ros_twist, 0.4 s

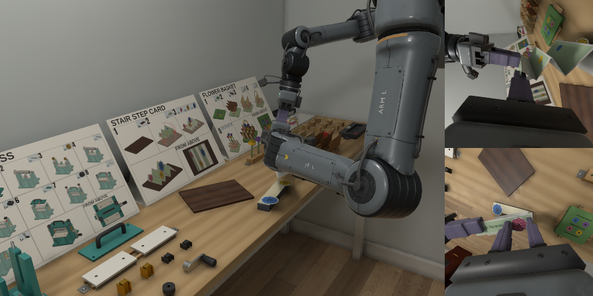R 453 -74 1014, 10 28 -96, 53 -83 -18, 33. L 421 7 1021, 53 -83 -19, 9 28 -95, 0. Base. Camera -124 979 1396, 57 -74 -35, -80 -60 -3

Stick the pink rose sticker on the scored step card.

right_twist: {linear: {x: 0.000, y: -0.001, z: -0.002}, angular: {x: 0.01, y: 0.02, z: 0.00}}
right_gripper: {position: 0.048}
left_twist: {linear: {x: 0.000, y: 0.000, z: 0.000}, angular: {x: 0.00, y: 0.00, z: 0.00}}
left_gripper: {position: 0.000}
cmd_vel: {linear: {x: 0.000, y: 0.000}, angular: {z: 0.000}}
